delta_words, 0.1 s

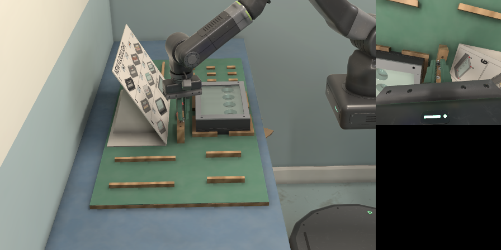R -38 833 1557, 0 100 0, -96 0 -27, 8. Base. Camera 932, -1 49 87, 100 3 0

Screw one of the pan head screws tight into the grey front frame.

R right 16 up 4 away 9 ccw 23 close 8
